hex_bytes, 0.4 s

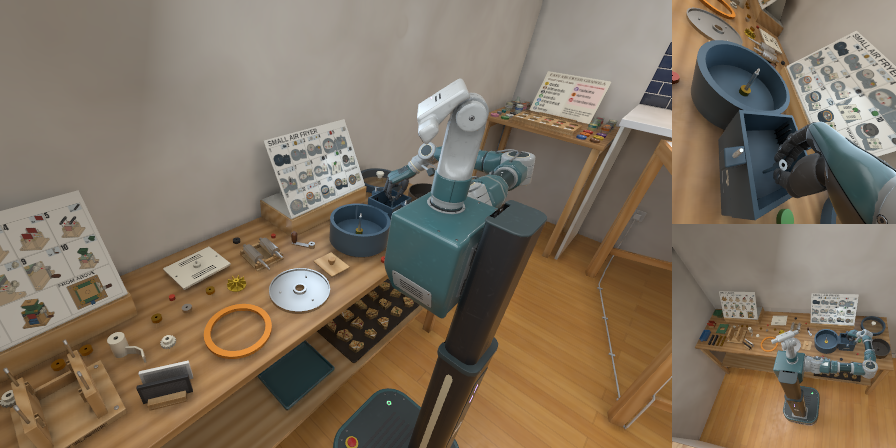R 270 698 1258, -5 100 6, -99 -5 -9, 6, tips 15 37 124, 24 59 125, 5 58 125, -10 43 56, -22 42 51. Base. Camera 815, 3 55 83, 100 -5 0

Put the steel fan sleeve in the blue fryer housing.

7F7800841800800800FFF800800800800800800800800800800800800800800800800800800
